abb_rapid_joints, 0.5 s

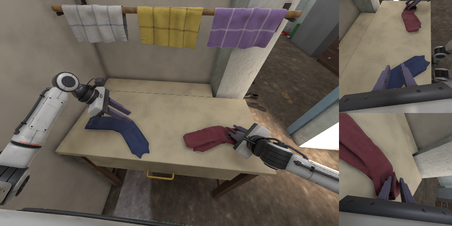R joints 33 62 -68 117 5 -51 -161, 525 -271 814, 76 4 -64, 56 -54 63, 28. L joints 28 38 -13 94 72 -92 -50, 509 240 880, 19 -53 -83, -94 -33 0, 38. Torso joints 373. Base. Head 6 49. Camera 148 8 1339, 66 7 -75, 10 -100 0
T_ROB_R: MoveAbsJ [33.5,61.9,-67.7,116.6,5.1,-51.1,-160.8], vmax, fine, tool0;
T_ROB_R: g_MoveTo 27.9;
T_ROB_L: MoveAbsJ [28.2,38.5,-12.8,94.3,72.0,-92.1,-50.4], vmax, fine, tool0;
T_ROB_L: g_MoveTo 38.1;
Set_torso [372.7];
Set_base [0.0,0.0,0.0];
Set_head [5.7,48.7];

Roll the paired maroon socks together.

T_ROB_R: MoveAbsJ [33.0,66.2,-67.0,123.9,5.3,-54.3,-159.5], vmax, fine, tool0;
T_ROB_R: g_MoveTo 30.9;
Set_base [0.1,0.0,0.0];
